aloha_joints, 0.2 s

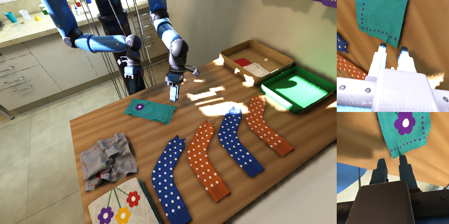R joints -50 -10 104 -26 -96 3, 338 -58 54, 31 -31 -90, 64 -64 44, 24. L joints -8 -1 95 16 -73 -128, 493 95 54, 31 -31 -90, -64 63 -44, 24. Torso joints 770. Base. Camera 984 -113 601, -60 21 -77, 42 90 -8
[-0.147, -0.026, 1.663, 0.277, -1.272, -2.241, 0.25, -0.874, -0.168, 1.808, -0.451, -1.673, 0.052, 0.25, 0.770, 0.000, 0.000, 0.000]

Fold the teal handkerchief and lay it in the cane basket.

[-0.159, -0.030, 1.673, 0.254, -1.278, -2.199, 0.57, -0.849, -0.178, 1.822, -0.439, -1.654, 0.005, 0.57, 0.770, 0.000, 0.000, 0.000]
